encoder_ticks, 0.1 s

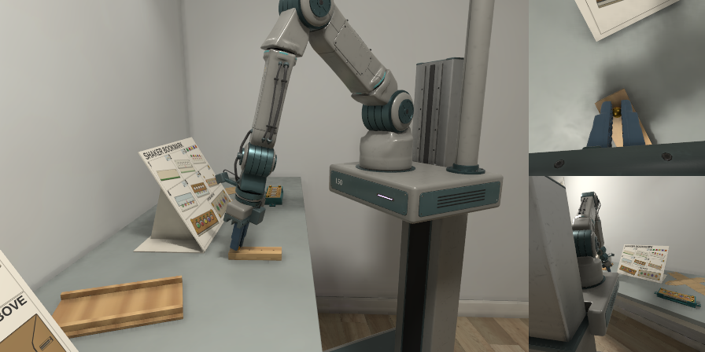R joints -13 47 -5 120 -67 12 -57, 522 13 35, 19 -22 -95, -74 -67 1, 10. Torso joints 615. Base. Camera 736 759 362, -36 -91 -20, -93 37 -3
1903,2578,1992,3408,1290,2186,1398,10,615,0,0,2048

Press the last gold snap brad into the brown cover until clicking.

1952,2536,2029,3425,1321,2219,1355,0,615,0,0,2048
